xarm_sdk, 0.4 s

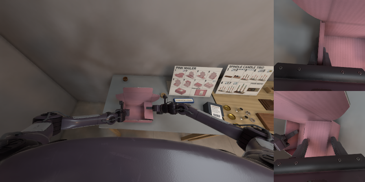R 442 -96 93, 30 62 -72, 27 -78 -56, 63. L 437 137 28, 55 4 -84, 4 -100 -2, 9. Base. Camera 123 4 824, 56 3 -83, 5 -100 0
right.set_servo_cartesian([442.3, -96.4, 93.2, -142.2, -23.5, 1.8])
right.set_gripper_position(488)
left.set_servo_cartesian([437.0, 137.2, 27.6, -178.9, -33.1, 1.7])
left.set_gripper_position(70)
base.move(0.0, 0.0, 0.0)

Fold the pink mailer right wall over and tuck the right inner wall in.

right.set_servo_cartesian([443.1, -97.5, 81.3, -157.0, -31.5, 1.6])
right.set_gripper_position(311)
left.set_servo_cartesian([438.8, 136.7, 19.9, -176.7, -35.3, 1.3])
left.set_gripper_position(1)
base.move(0.0, 0.1, 0.0)
